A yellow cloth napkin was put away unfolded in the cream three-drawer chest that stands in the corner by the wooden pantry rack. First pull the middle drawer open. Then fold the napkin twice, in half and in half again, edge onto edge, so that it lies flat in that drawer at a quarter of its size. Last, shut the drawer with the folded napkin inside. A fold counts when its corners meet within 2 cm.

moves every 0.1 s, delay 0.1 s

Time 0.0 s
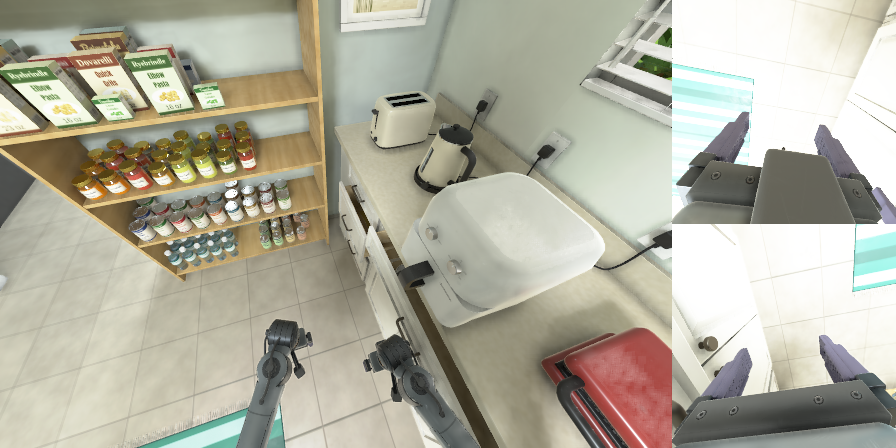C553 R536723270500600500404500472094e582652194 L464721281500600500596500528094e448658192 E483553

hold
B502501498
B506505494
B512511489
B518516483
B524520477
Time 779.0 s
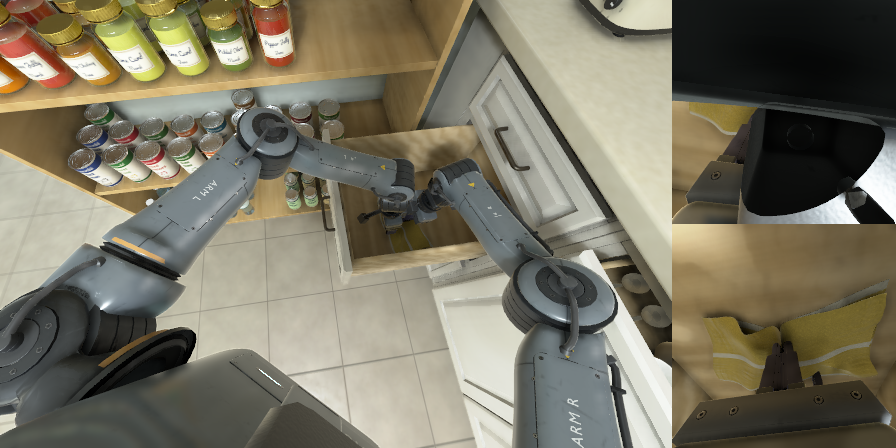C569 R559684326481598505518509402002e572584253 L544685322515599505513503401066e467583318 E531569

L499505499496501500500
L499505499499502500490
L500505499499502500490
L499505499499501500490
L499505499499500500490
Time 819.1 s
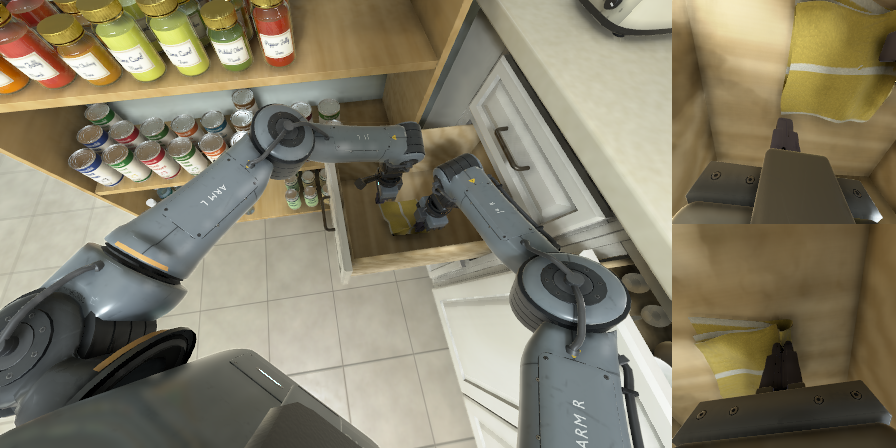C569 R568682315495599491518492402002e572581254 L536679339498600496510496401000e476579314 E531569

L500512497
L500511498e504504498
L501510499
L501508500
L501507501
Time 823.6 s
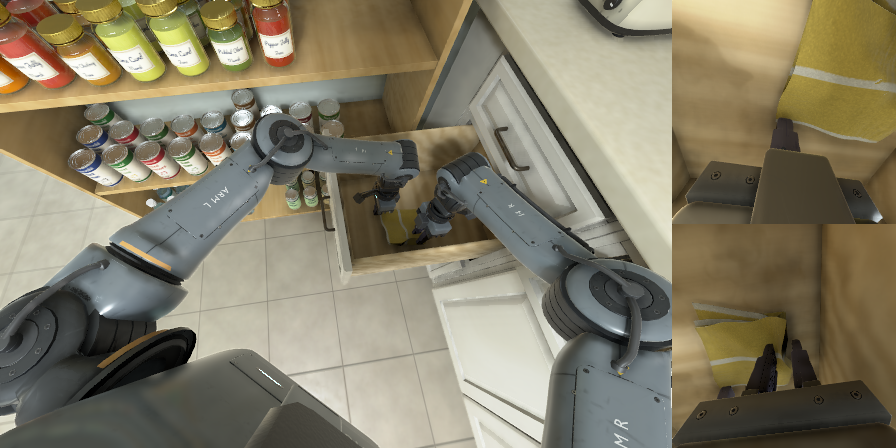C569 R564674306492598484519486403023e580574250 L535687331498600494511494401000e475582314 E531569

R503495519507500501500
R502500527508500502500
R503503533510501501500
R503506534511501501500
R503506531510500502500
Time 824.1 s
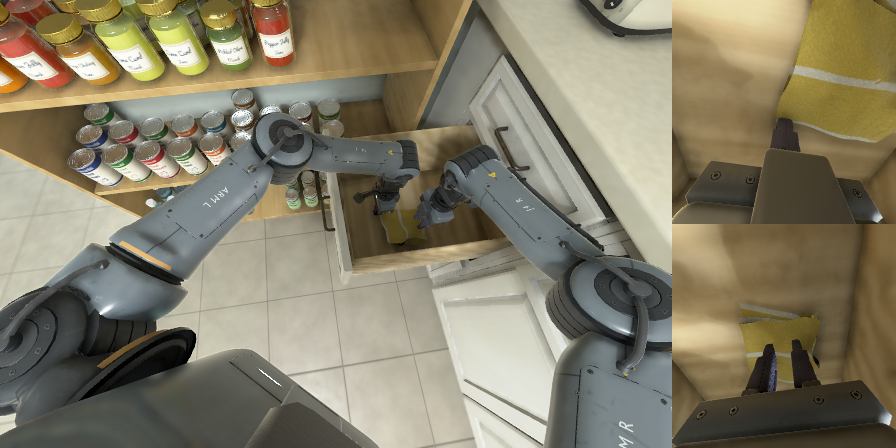C569 R567673323489599502518504402023e578574252 L535685331498600494511494401000e474582315 E531569

R503504523507500501500
R502503515505500500500
R501501507
hold
hold
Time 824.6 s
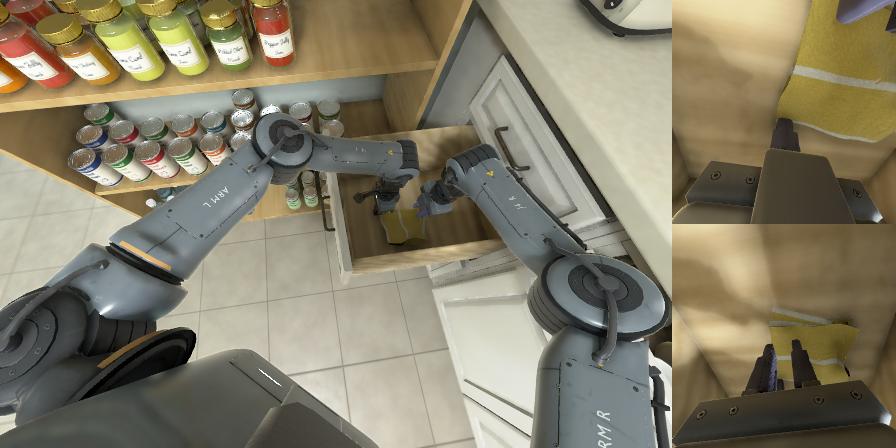C569 R567674328489599508518510402023e575576253 L535685331498600494511494401000e474582315 E531569

hold
R502501499500500500476 L499499499
R504502497499500499500 L499495499500500499500
R508503494497500497500 L500487499
R511504493497500495500 L501481498501500498540
R512505494497500495500 L505479494501500497500
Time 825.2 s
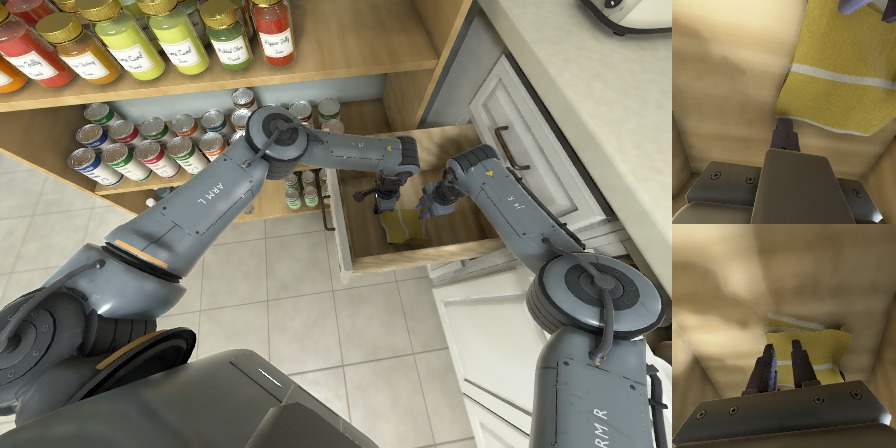C569 R571675326493600505518507402011e575577253 L535680331500600495511495401000e471578317 E531569

R512507493497500496500 L508480489501500496500e491485506
R510509494497500496500 L512482483501500495500
R509509495498500496500 L514484480501500495500
R506509496499500498500 L516487479501501495500
R506508496499500498500 L518490480501501494500
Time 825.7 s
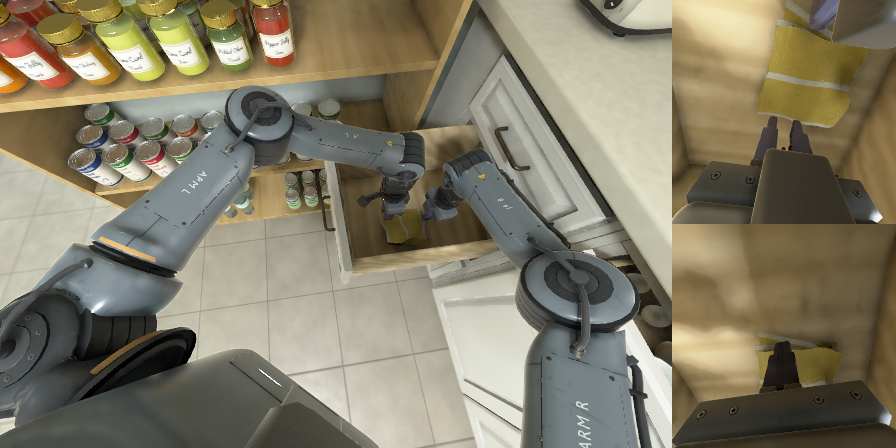C569 R576679323499600501519501402000e572579254 L542671322509600497510496401035e468573319 E531569

R505506498499500498500 L521495480501502494500
R502505500 L522500480501504494500
R500505500 L524502479501505493500
R500504499500500499500 L525503480501505493500e509504495
R500504499 L523503482501505494500e511502494
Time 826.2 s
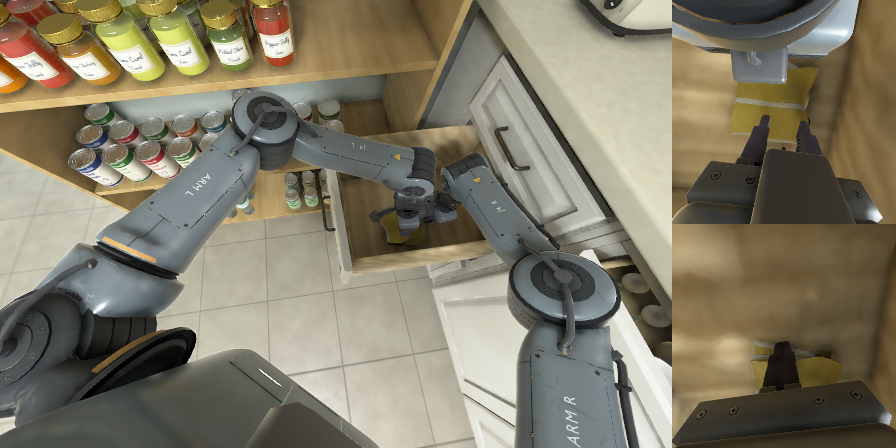C569 R577682323502600500519500402000e571581255 L555670310521598498503497400040e471575317 E531569

R500503500 L521503484501505494500
R500502501 L516502488500503495500
R500502500 L509502492500502497500
L504501496
L501500499
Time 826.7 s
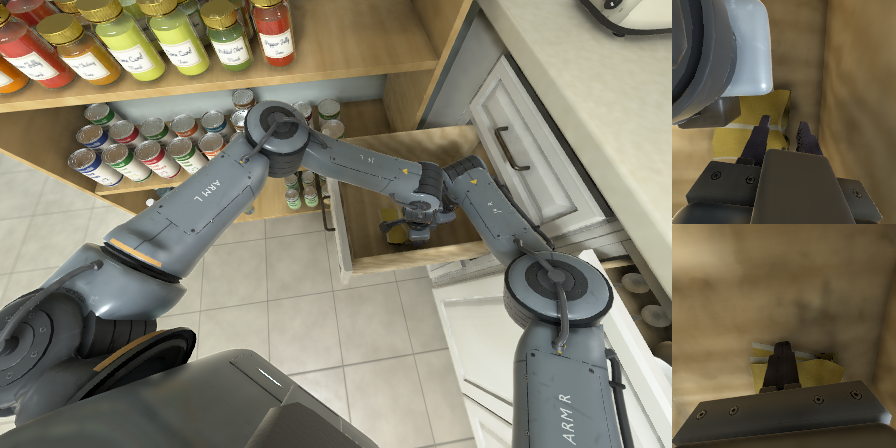C569 R577684322502600500519500402000e570582255 L562672304528596497497498400040e474577315 E531569

hold
hold
hold
hold
R500500500500503500540
R501500501500506499540
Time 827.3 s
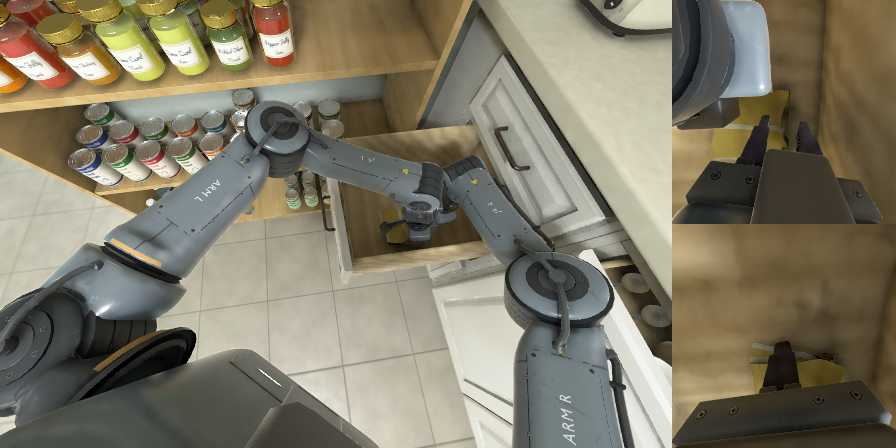C569 R577683323502600500515500401000e570582255 L562671305528596497497498400040e474577315 E531569

R501499501500509499540
R500499501500511499540
R501499501500512499540
R501499501500512499527
R501499501500512499500
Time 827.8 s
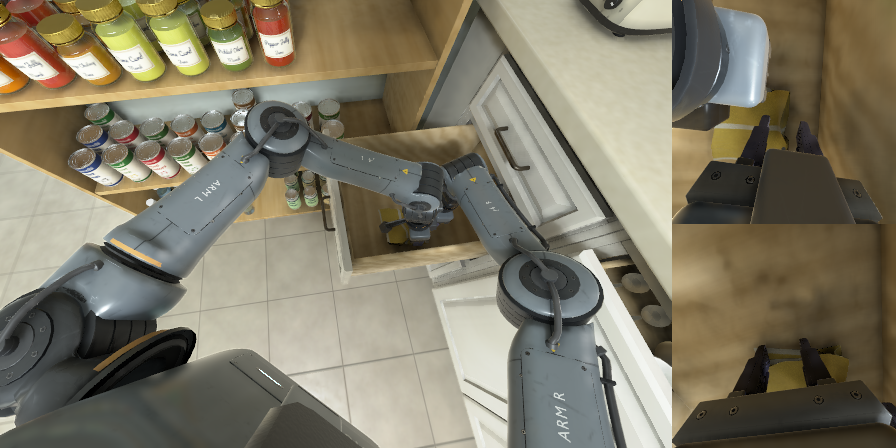C569 R578683323504600499494500400056e568584256 L562671305528596497497498400040e474577315 E531569

R500499501500511500500
R501501500500510500500
R501503500500508499500
R501505500
R500507500
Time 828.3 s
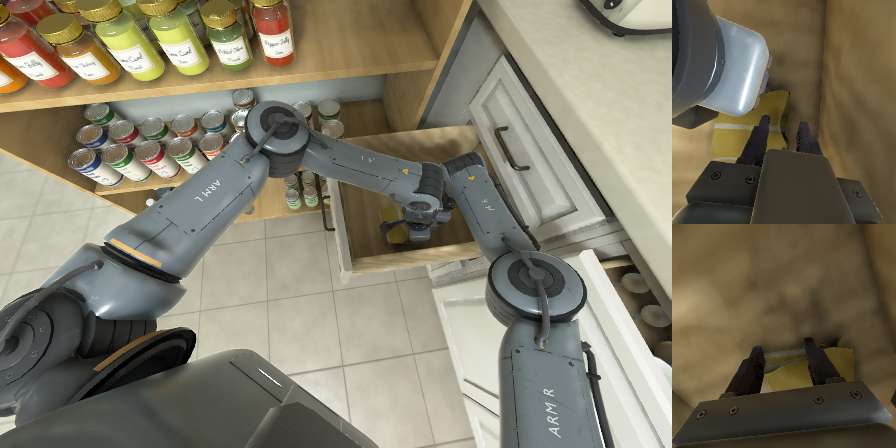C569 R578684323505600499480500402056e565586256 L562671305528596497497498400040e474577315 E531569

R500507500
R499505501
hold
R500503500
hold
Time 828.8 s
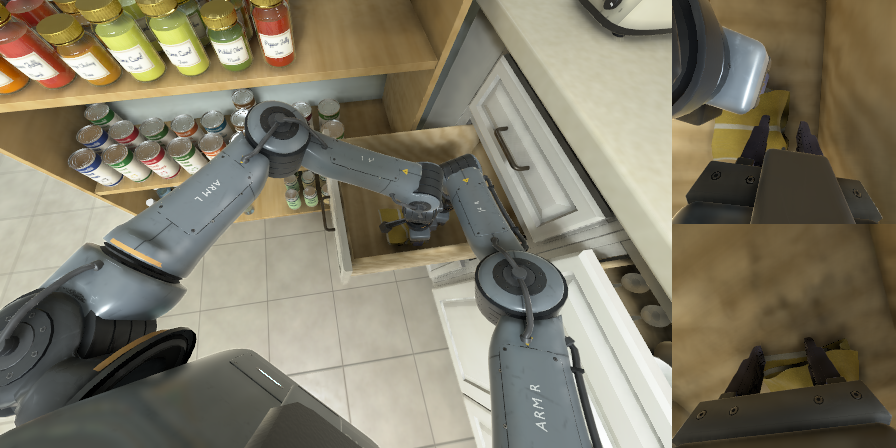C569 R578686323505600498480499402056e563588257 L562672305528596497497498400040e474577315 E531569

hold
R500503500501500500492
hold
hold
hold
hold
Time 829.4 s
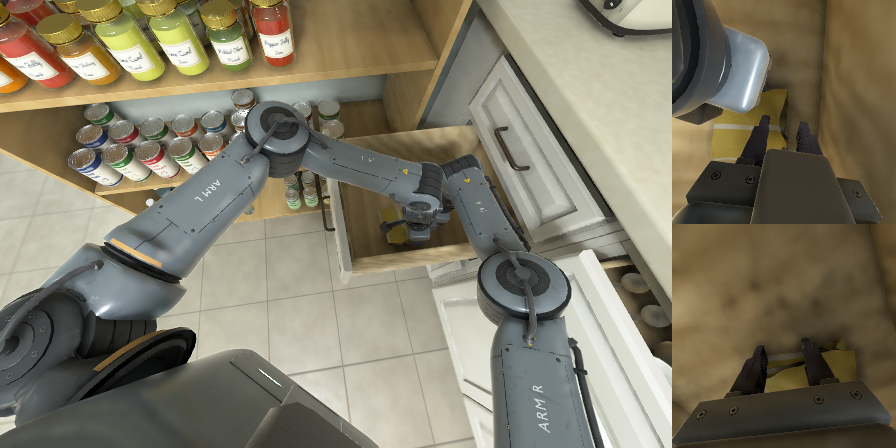C569 R578686323504600499480500402048e564587257 L562671305528596497497498400040e474577315 E531569

hold
R499503499500500499491
R499503497
R499503496501500500500
R499503495
R499503495
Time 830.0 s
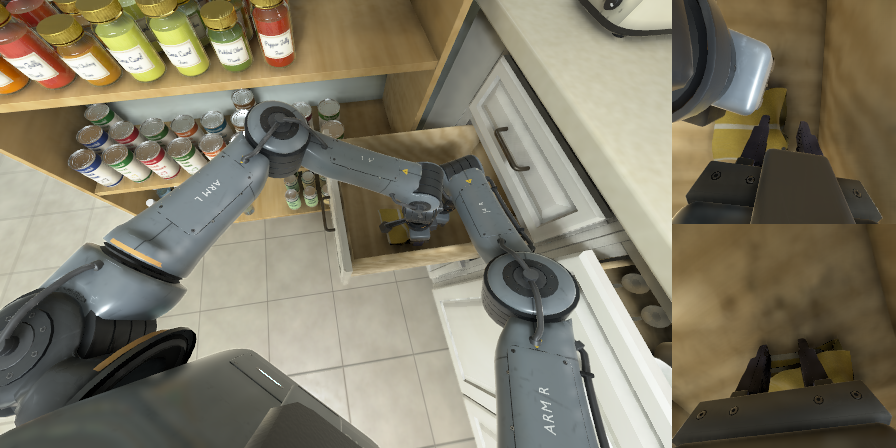C569 R578686322504600499480500402039e568586255 L562671305528596498497498400040e474577315 E531569

hold
hold
R499503498
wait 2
L499501500500500500480
R499502498 L496501501500500501500
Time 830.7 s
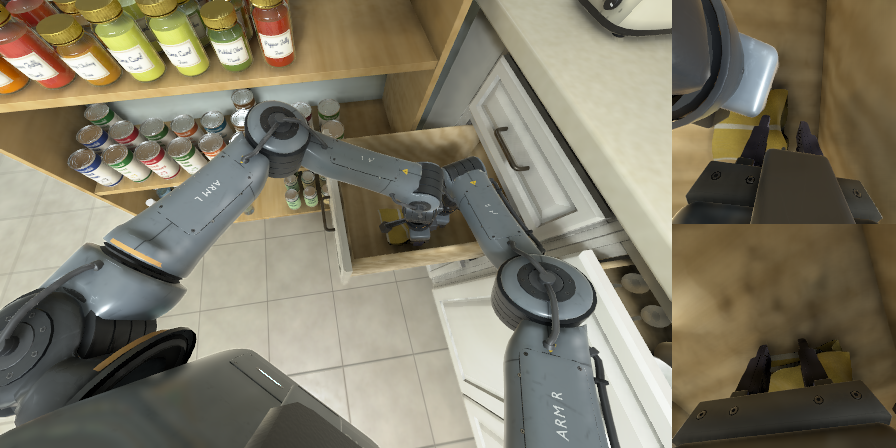C569 R578686322504600499480500402039e569586255 L562671305528596497497498400040e474577315 E531569

R499500498 L492501503500499502500
R500497499500499500500 L486501506500499503500
R500494500500498501500 L481501510500498505500
R500491501 L478501512500498506500
R500490501500498501500 L477502513499498506480
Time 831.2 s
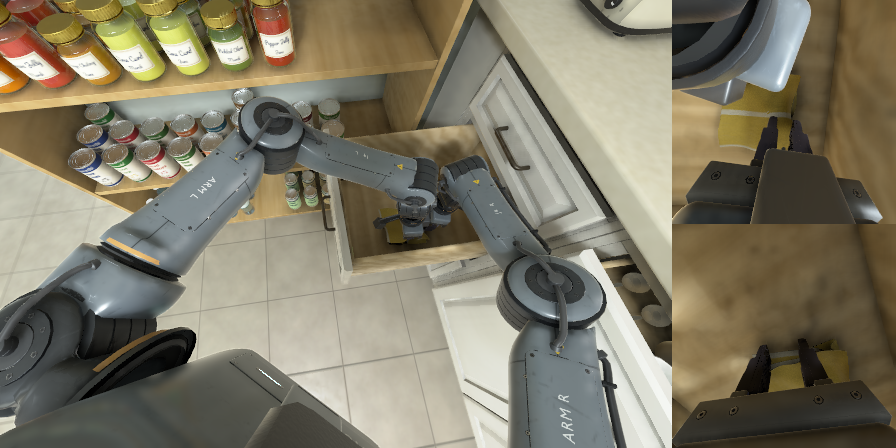C569 R578683322504600499482500402039e571584254 L552672310520598498500498400013e471576317 E531569

R498492501500497501500 L477503514499497507500e494495503
R497495501500496501500 L478504517500497507500e497495502
R495496501500495502500 L480506521500498507500e499499501
R494497502500494503500 L482509524499497506500e499500500
R493498503501494503500 L482509525499497506500e501503500
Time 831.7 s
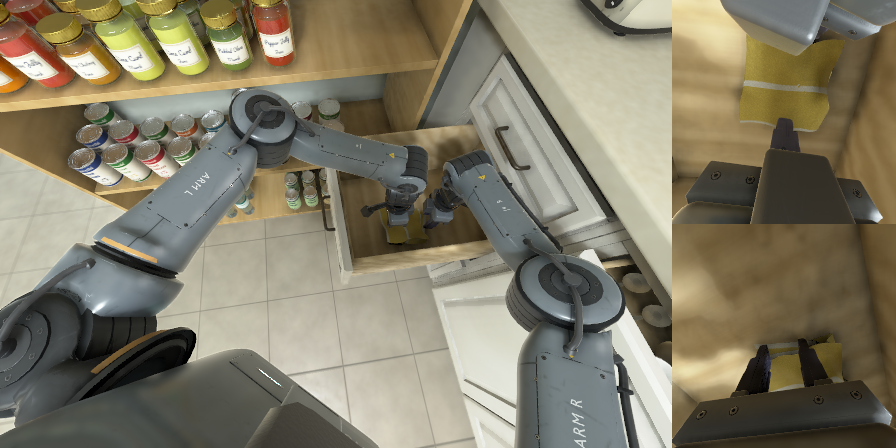C569 R576680322500600499490499400039e571582254 L542675319509600498505497400000e469575319 E531569

R492499503501493503500 L482509525499497507500e504505498
R492499502500493503500 L483509523499497506500e503504498
R494498502500494503500 L485508521500497505500
R495499502500496502500 L488506517500498504500
R496500500500497501500 L493504510500499503500
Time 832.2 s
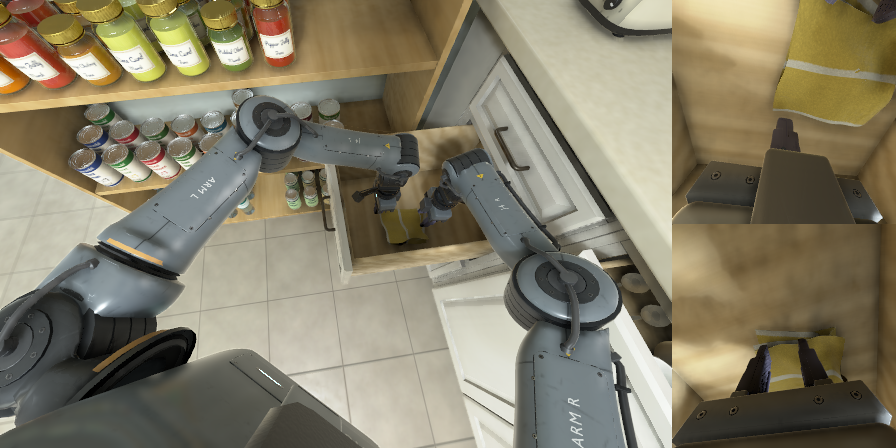C569 R572680324495600500501500400039e570581255 L533680332499600496511497401000e470577318 E531569

L497502504
R500500500
hold
hold
R500502500 L500501500
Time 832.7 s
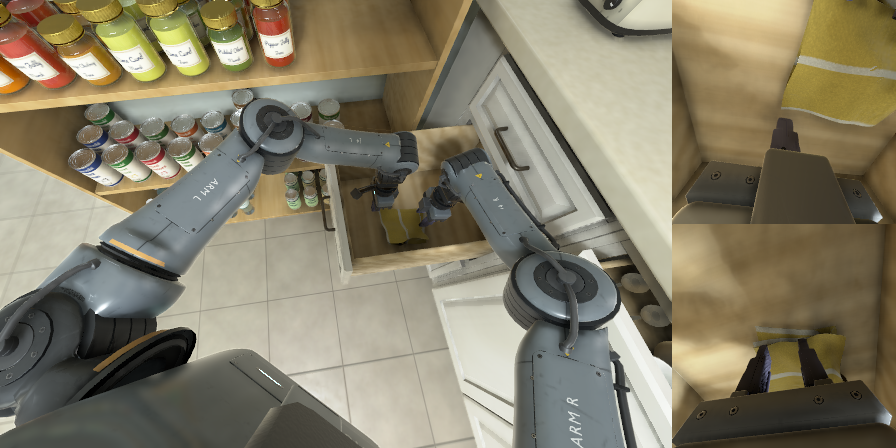C569 R571680324495600500503500400039e570581255 L533680333498600497511497401000e471577317 E531569

R499505499 L501503500
R498508499 L502506500
R498509500 L503508501
R499509500 L503508501
R499508500 L502507501
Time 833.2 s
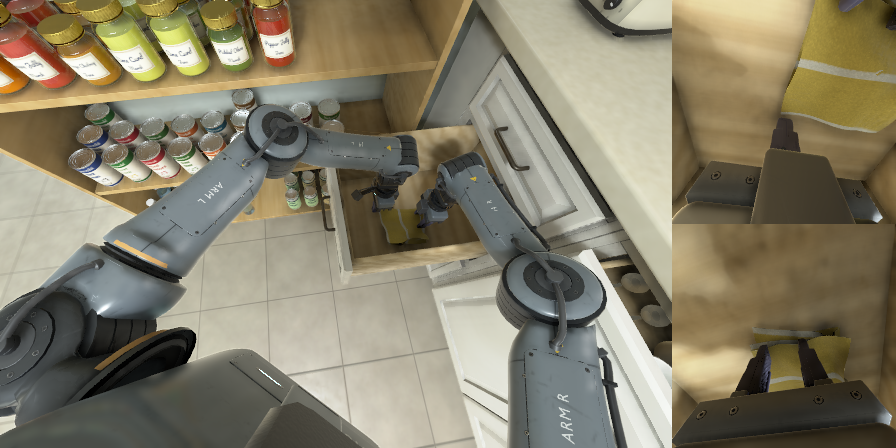C569 R571684323495600500503500400039e569584255 L534684333498600496511497401000e473580316 E531569

R499505500 L502507501
L502506500
L503503500
L504501501
L505501501
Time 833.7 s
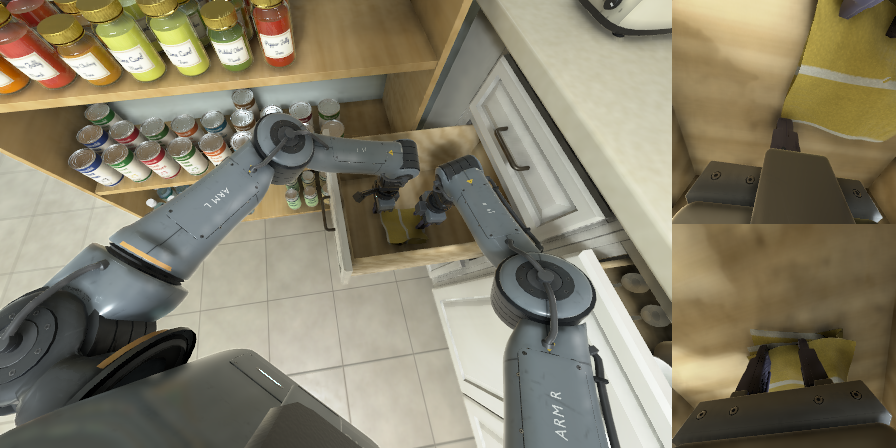C569 R570685323495600500503500400039e568585255 L535686333497600497511497401000e475582314 E531569

L505500500
L505500500
L505501501
L506500501
L505500501
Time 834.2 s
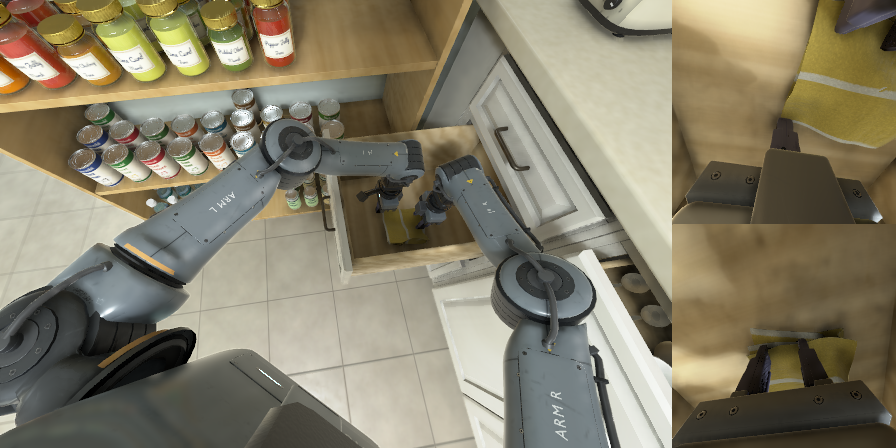C569 R570685323495600500503500400039e568585255 L538686334498600497511497401000e479582312 E531569

L504501500
L503501500
hold
hold
hold
R500501500 L500498500
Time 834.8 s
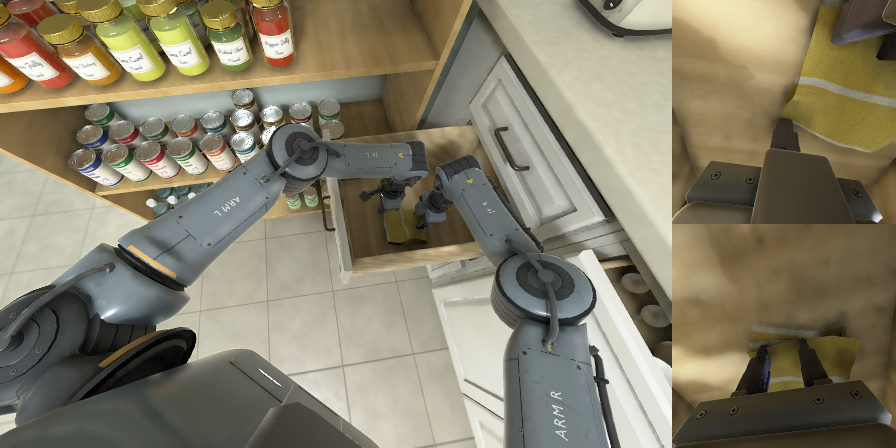C569 R570685323495600500503500400039e568585255 L540686334498600497511497401000e480583310 E531569

R500502500 L500496499500500499500
R500502500 L501493498
R500502500 L502492496499500498500
R500502500 L504494494499500497500
L505497492500500497500
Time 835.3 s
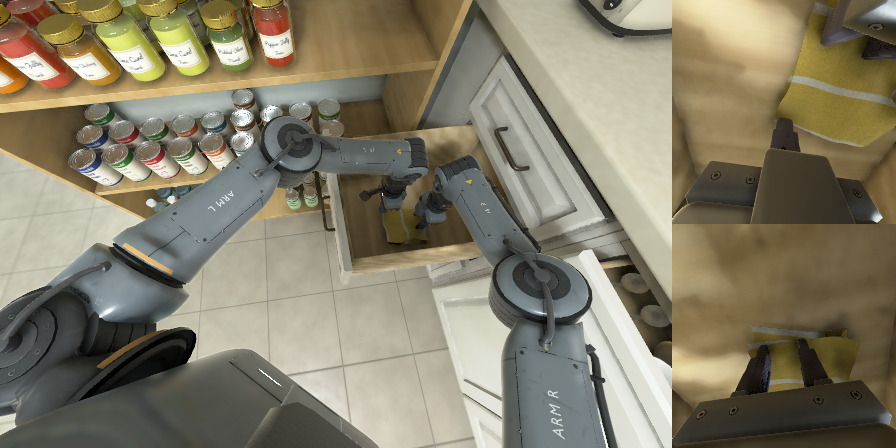C569 R570685324495600500503500400039e567586256 L541683332501600496511496401000e477581313 E531569

L506500492500500497500
L506503494
L504507496500500499500
L503509498500500499500
L501507499
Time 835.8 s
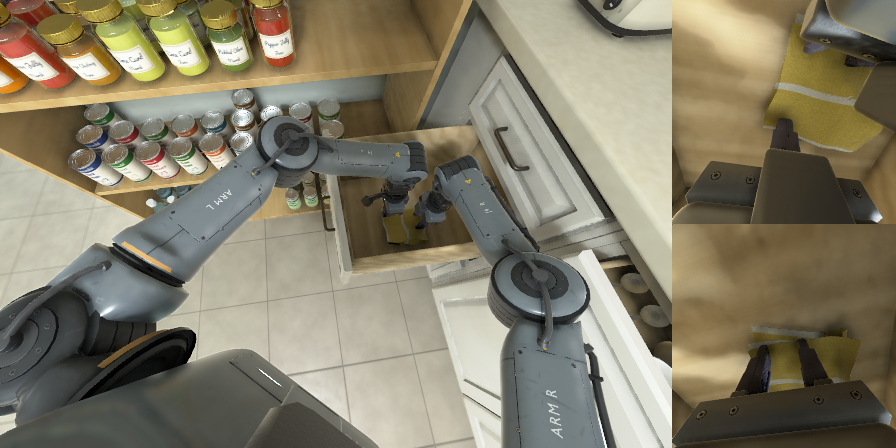C569 R570685324495600500503500400039e567586256 L543685329504600496511495401000e477583313 E531569

L501505499
hold
hold
hold
hold
R500498499
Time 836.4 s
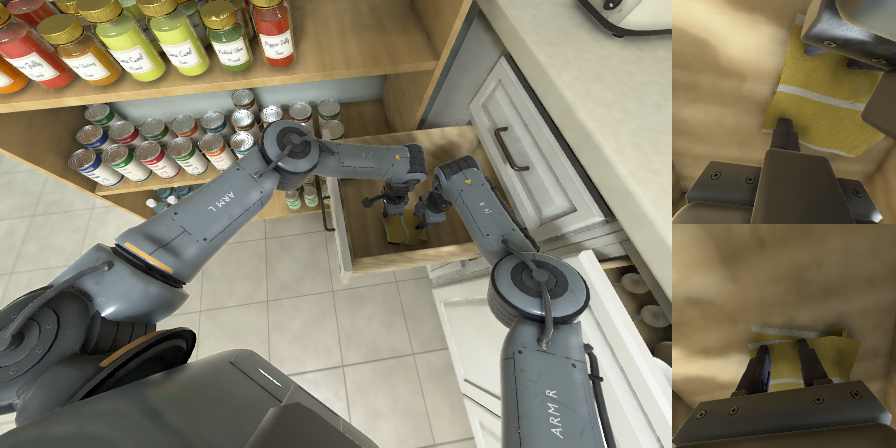C569 R570685324495600500503500400039e567586256 L544686329504600496511496401000e477583313 E531569

R500493499
R501488500
R502485503501501501461
R501488509502501501500
R500494516504501501500
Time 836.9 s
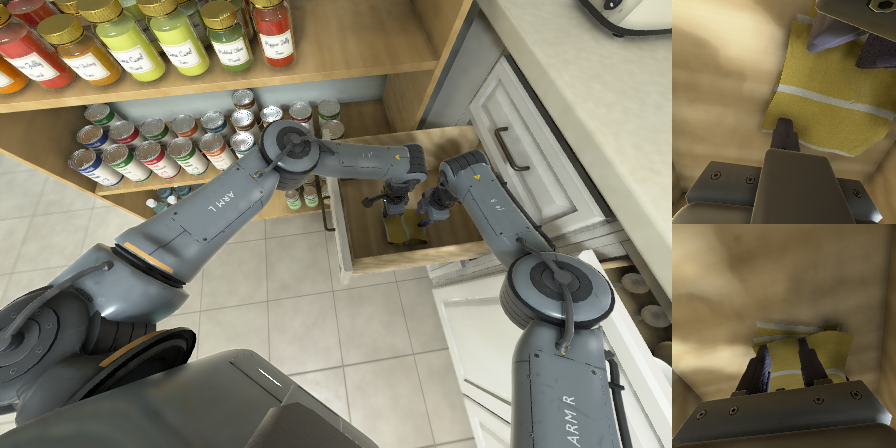C569 R571680325494600502502502400037e569582255 L544686329504600496511496401000e477583313 E531569

R497498521505502501500
R498501522505502501500
R499501519505501501500
R499500514504501501500
R500500507
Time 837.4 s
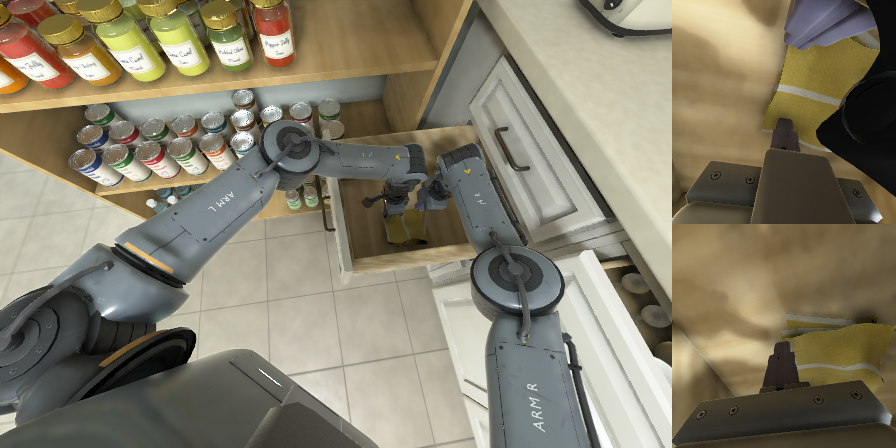C569 R570679336492599511499510401000e559586258 L544686329504600496511496401000e477583313 E531569

hold
hold
hold
R499502499
R498505498500500501500
R498508496499500501500
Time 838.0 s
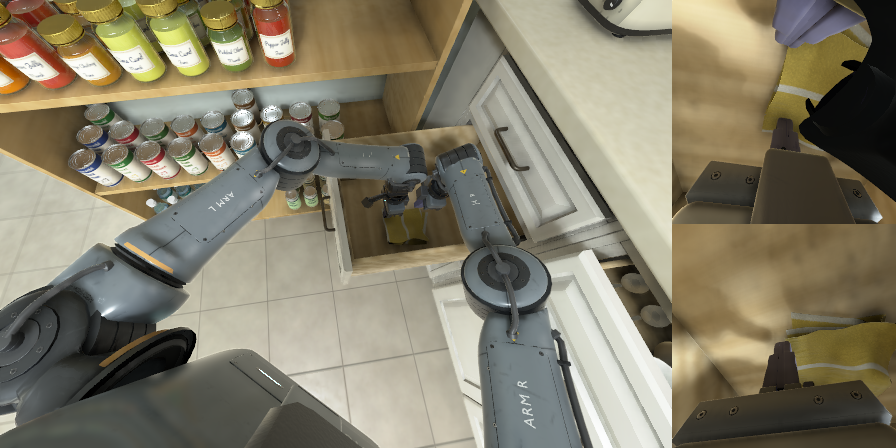C569 R570681336491599511499511401000e558587258 L544686329504600496511496401000e477583313 E531569

R498509496499500501500
R497509498499500501500
R499509499
R500508499
R502506499e503501499
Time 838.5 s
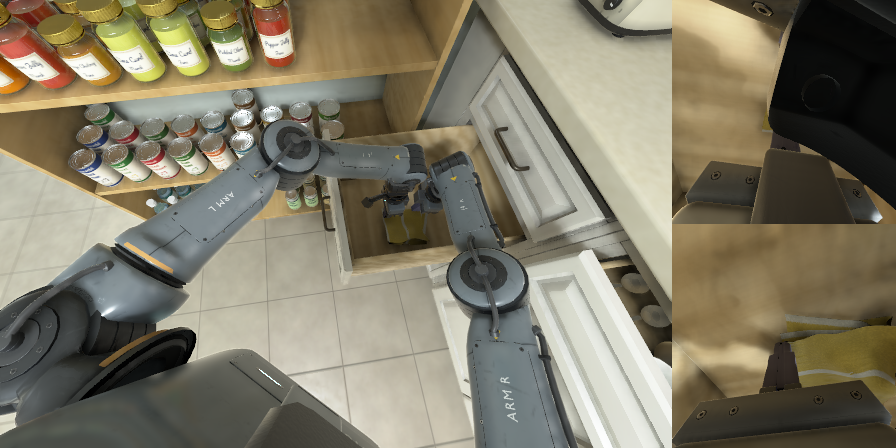C569 R569685335490599509499509400000e555591258 L544686329504600496511496401000e477583313 E531569

R503504499500500499500e505499499
R504503498e504499500
R504503497499500498500e502499500
R506503497e501501500
R506503497500500498500e500503499
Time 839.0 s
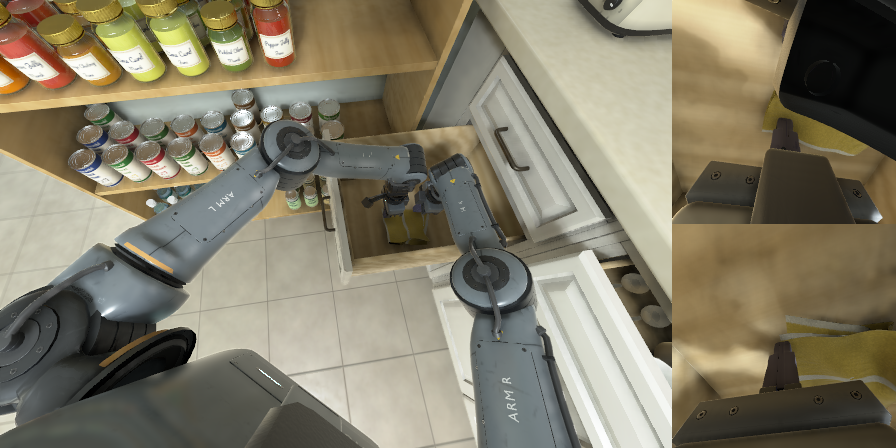C569 R571685335493599509499509400000e557590258 L544685329504600496511496401000e477583313 E531569

R506503496500500498500e501502499
R505503496e501502499
R505503497499500499500e500501500
hold
hold
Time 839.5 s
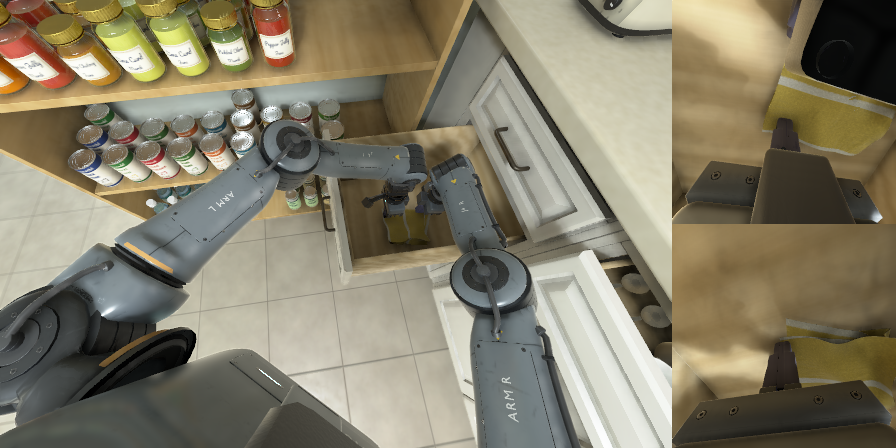C569 R573685334495600508499508400000e557590258 L544686329505600496511495401000e477583312 E531569

hold
L498500499
L498496499501500501500
L499492499502500501500
L500489499502500501540
L499492499502500501540
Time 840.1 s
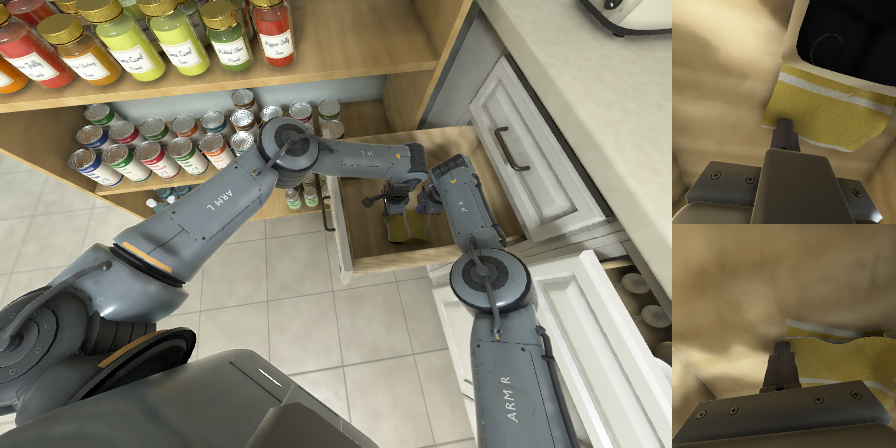C569 R573685334495600508499508400000e557590258 L543683329504600498511498401000e477581313 E531569

L498496498501500501540
L498499498500500501540e500496500
L498499498500500500540e500495502
L498499497500500500540
L497499498500500500528
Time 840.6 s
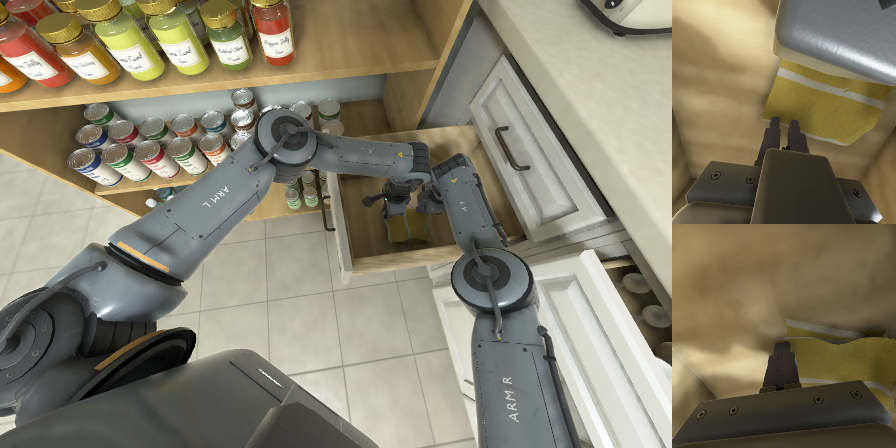C569 R573685334495600508499508400000e557590258 L542681328502600499511499401036e476578314 E531569

L498500498500500500500
L499500499
hold
hold
L500502499
L500504499
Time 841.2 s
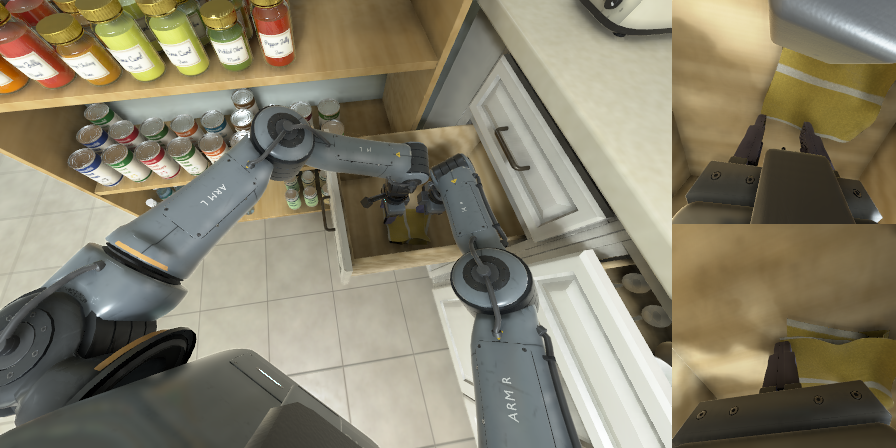C569 R573685334495600508499508400000e557590258 L542681328503600500511499401050e475578315 E531569

L500507499
L500508499
L500509499
L500509499
L500507499
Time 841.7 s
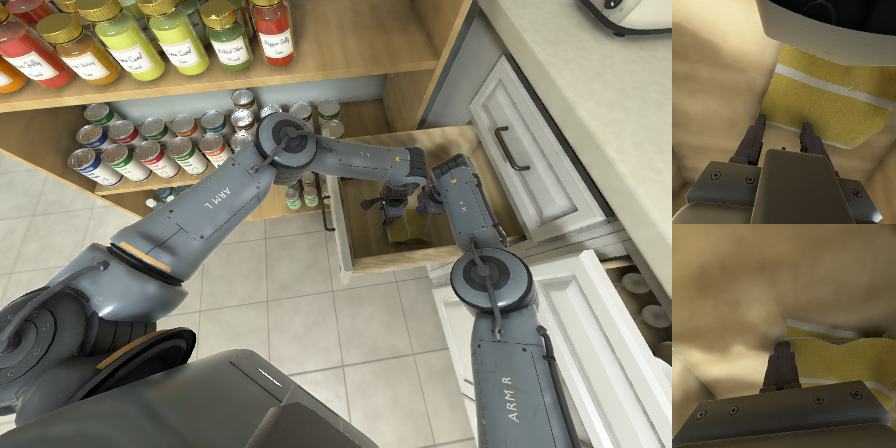C569 R573685334495600508499508400000e557590258 L542685328502600499511499401050e476581313 E531569

L500505499500500500492
L500504498
L500504496500500500490
L500504495
L500504494499500500490
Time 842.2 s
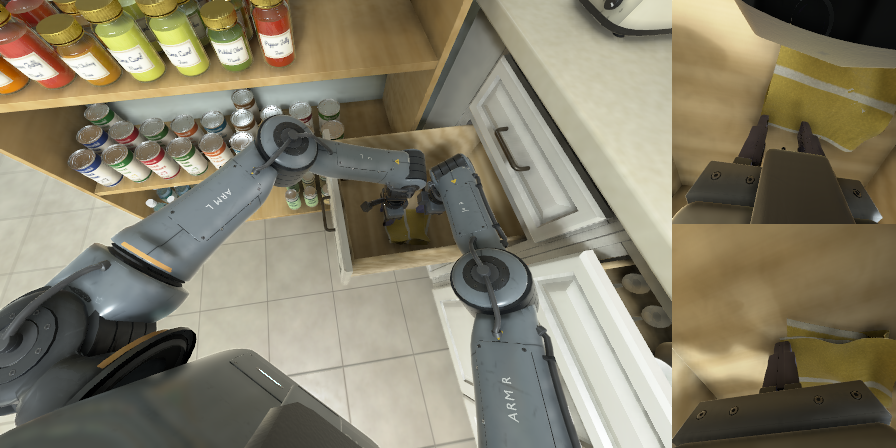C569 R573685334495600508499508400000e557590258 L542686327503600500511500401040e476582313 E531569

L500504493499500501490
L500504493499500501490
L500504493499500500490
L499504494499500500493
L499504494e503494498
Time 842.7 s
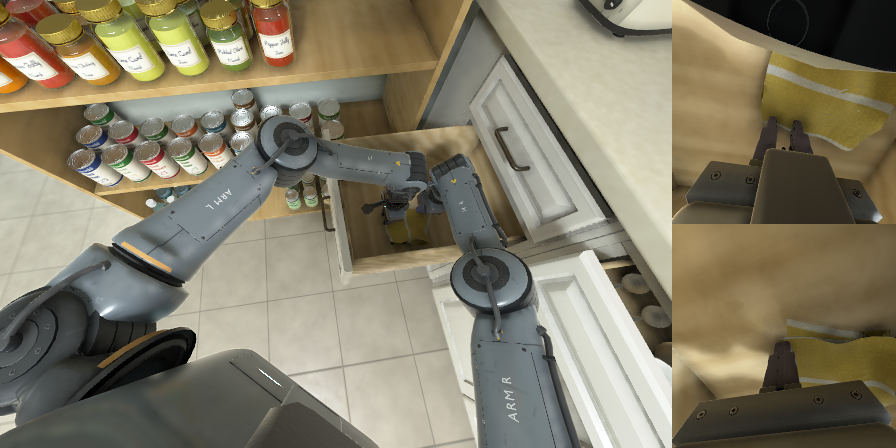C569 R573685334495600508499508400000e557590258 L543686325503600500511500401018e476582313 E531569

Le507489497
Le508490497
Le508490497
L499504496499501501491
L499504494499500501491
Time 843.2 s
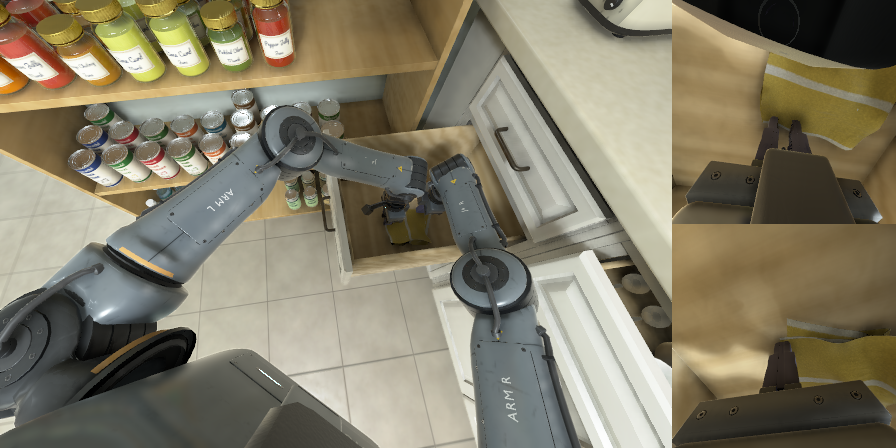C569 R573685334495600508499508400000e557590258 L543686325503600500511500401009e479576312 E531569

L499504492499500500495
hold
L499503495
L499502496
L499501497500500501500
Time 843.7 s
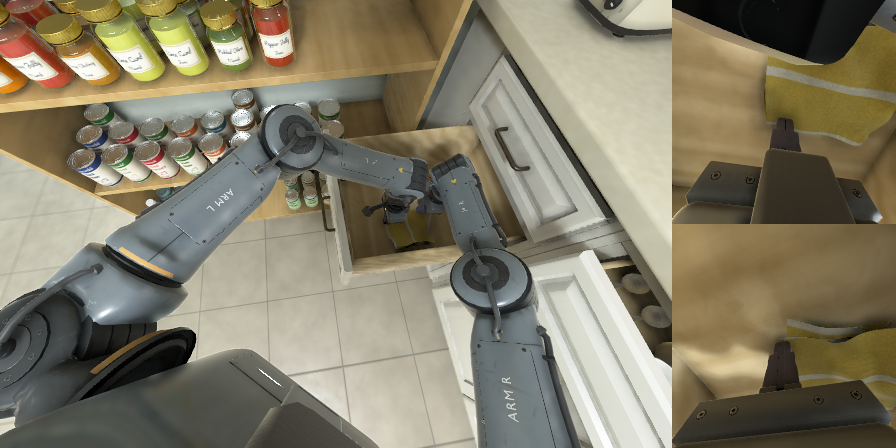C569 R573685334495600508499508400000e557590258 L543685323503600500511499401000e479575312 E531569

hold
L499500499500501501500
L500498499499503500500
L501495499499505500500
L503491499500507500500
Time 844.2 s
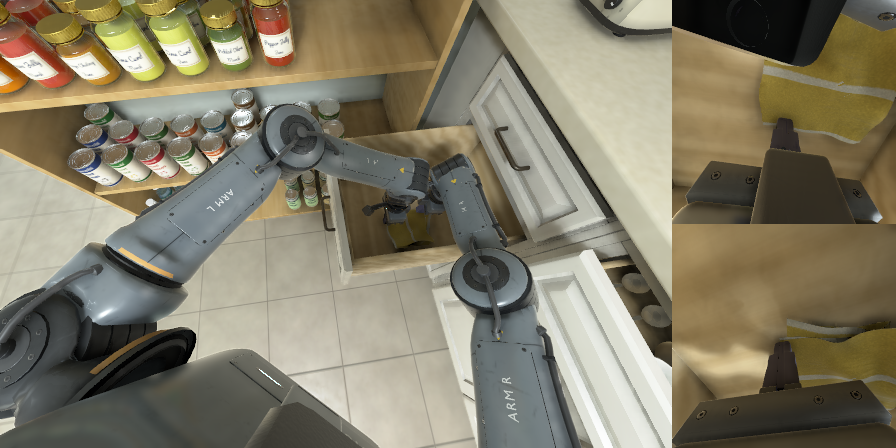C569 R573685334495600508499508400000e557590258 L543684323503600499507499400000e479575312 E531569

L504489499500509500500
L504488500500510500500
L503490500500508500500
L502493499500506500500
L501496499500504500500
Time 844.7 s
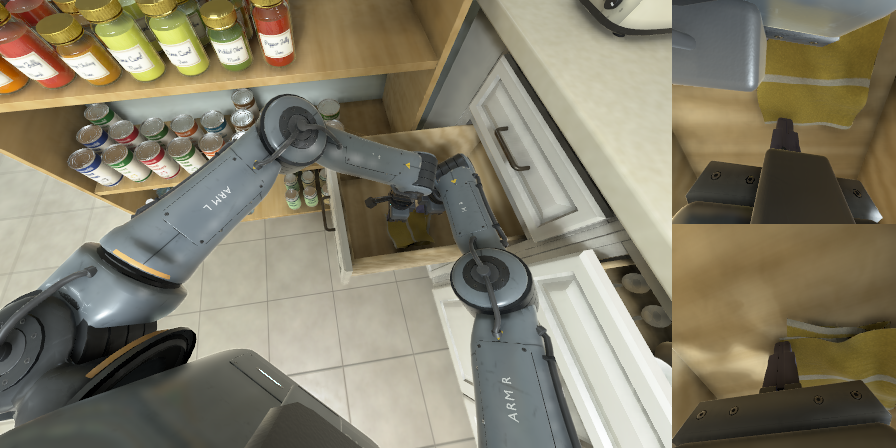C569 R573685334495600508499508400000e557590258 L545679323503600499491499400000e480570312 E531569

hold
hold
hold
L499500500498497499518
L499501501496494497500
L499501502493491495500
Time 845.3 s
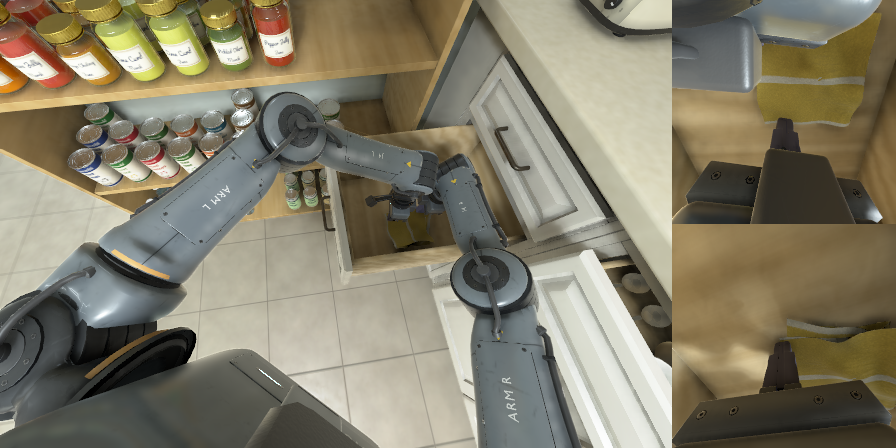C569 R573685334495600508499508400000e557590258 L545678323505600496494496400000e479570313 E531569

L499501502491488493500
L499501503491487492500
L498501503490487492500
L499501503490488492500
L499501503491488493500e478508509
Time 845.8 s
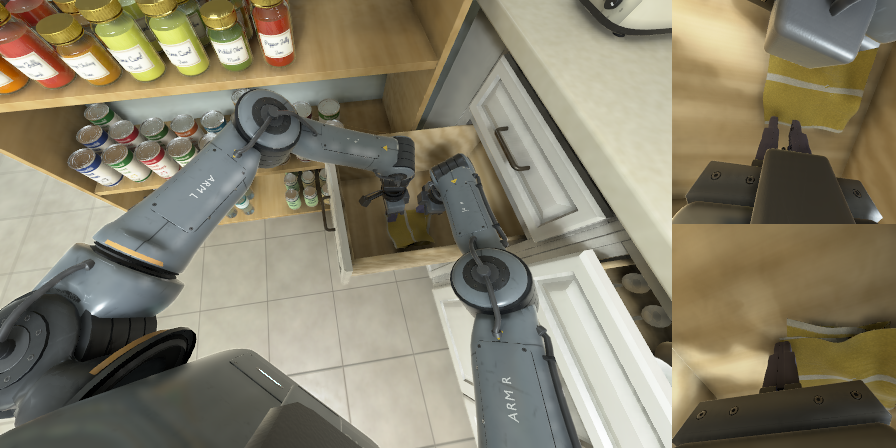C569 R573685334495600508499508400000e557590258 L545679325520597483514480403018e466576320 E531569

L499501503490487493500
L499500504490487492500
L498501503493490494500
L499500502495493496500
hold
